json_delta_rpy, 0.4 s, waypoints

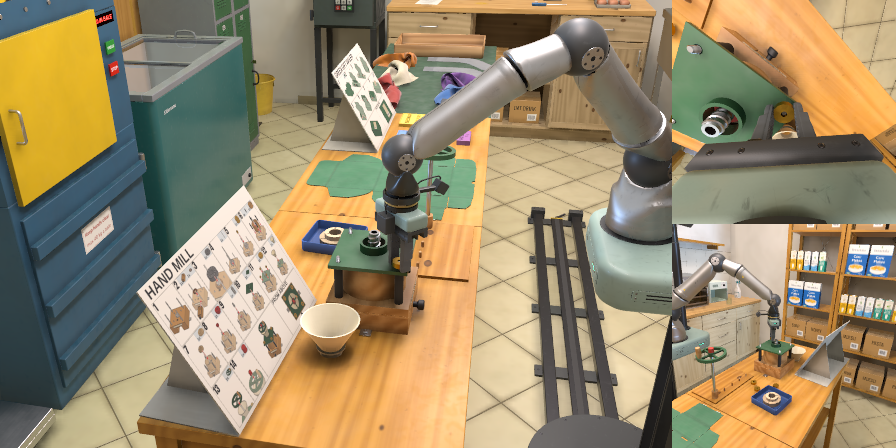R 533 300 158, 0 0 -100, -68 73 0, 28. Base. Camera 382 1473 851, 20 -87 -46, -98 -22 -2

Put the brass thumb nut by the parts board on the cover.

{"arm": {"position": {"x": 0.1, "y": 0.1, "z": 0.0}, "rotation": {"roll": 0.1, "pitch": 0.0, "yaw": -1.0}, "grip": 0.38}}
